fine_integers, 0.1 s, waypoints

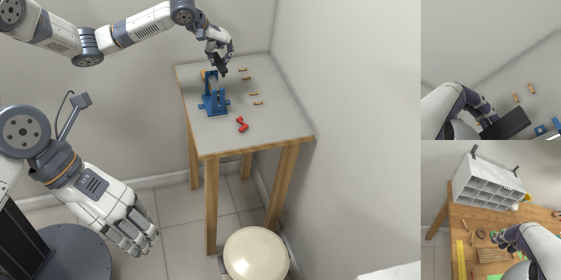R 519 -47 339, 0 0 -100, 100 0 0, 96, tips 15 -12 123, 21 106 124, 4 106 125, -13 107 122, -28 104 102. L 427 640 161, 0 0 -100, -75 -66 0, 20, tips 15 -30 124, 23 -65 125, 6 -65 125, -10 -41 59, -21 -39 54. Camera 765 -264 886, -25 61 -76, 92 38 1
51860,-4715,33869,-22209,-22214,5,9600,1494,-1202,12307,2111,10563,12425,395,10632,12533,-1254,10667,12163,-2814,10435,10223,42673,64012,16091,-28573,12974,46,2019,1524,-2985,12391,2296,-6504,12532,601,-6504,12511,-956,-4065,5897,-2065,-3859,5381

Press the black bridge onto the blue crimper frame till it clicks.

51865,-4650,33851,-22207,-22220,1,9600,1492,-1200,12307,2113,10562,12425,393,10631,12533,-1256,10666,12164,-2815,10434,10224,42977,60400,14789,-27977,14264,-54,573,1766,-5534,11464,2158,-5013,12096,556,-5304,12012,-978,-4003,5916,-2012,-3848,5386
